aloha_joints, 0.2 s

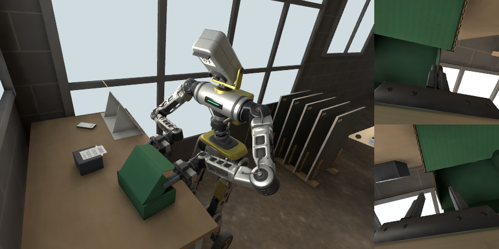R joints 28 37 -73 127 -42 -80 80, 446 -105 133, 99 0 -16, -1 100 -2, 60. L joints 63 40 -107 123 -29 -87 104, 476 118 130, 99 -4 -16, 4 100 1, 2. Torso joints 451. Base. Camera 837 588 736, -61 -63 -48, -75 65 8
[1.098, 0.705, -1.863, 2.148, -0.505, -1.512, 1.816, 0.02, 0.485, 0.643, -1.275, 2.212, -0.732, -1.391, 1.391, 0.54, 0.451, 0.000, 0.000, 0.000]

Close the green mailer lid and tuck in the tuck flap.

[1.097, 0.702, -1.863, 2.144, -0.505, -1.516, 1.815, 0.00, 0.458, 0.722, -1.297, 2.301, -0.760, -1.419, 1.409, 0.54, 0.451, 0.000, 0.000, 0.000]
